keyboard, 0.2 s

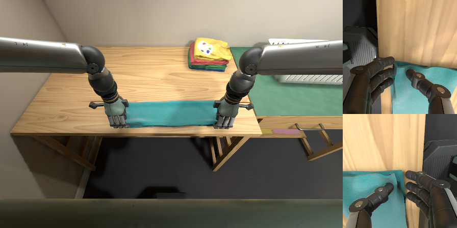R 218 569 354, -6 100 -5, 0 -5 -100, 22, tips 0 -21 145, 23 19 147, 0 19 146, -23 19 147. L -217 565 355, 5 100 -5, 0 5 100, 21, tips 0 20 145, 23 -18 147, 0 -19 147, -23 -19 147. Base. Head 0 55. Camera 596, 0 82 57, 100 0 0

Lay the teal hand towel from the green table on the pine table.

R> r1 s1 L> s2
